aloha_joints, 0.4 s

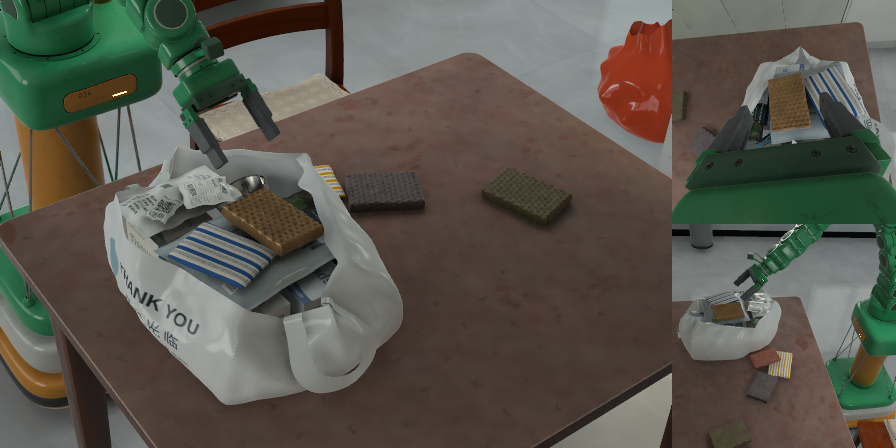R joints -8 7 18 28 73 -3 70, 776 14 276, 74 15 -65, 20 -98 0, 94. Camera 1959 -665 1232, -63 45 -63, 56 82 3
[-0.136, 0.117, 0.317, 0.486, 1.280, -0.058, 1.224, 1.00]

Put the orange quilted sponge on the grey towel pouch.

[-0.074, 0.108, 0.235, 0.494, 1.399, -0.027, 1.224, 1.00]
